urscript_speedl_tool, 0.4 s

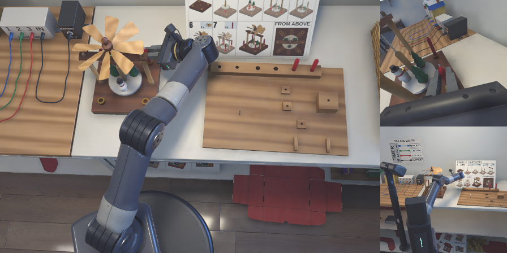R -218 1057 645, -88 41 24, 26 0 96, 12. Base. Camera 1156, -7 94 34, 100 7 0

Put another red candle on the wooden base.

speedl(in_tool([-0.001, 0.000, 0.001, 0.00, 0.00, 0.00]), a=5)
rq_move(194)
set_base([0.000, 0.000, 0.000])
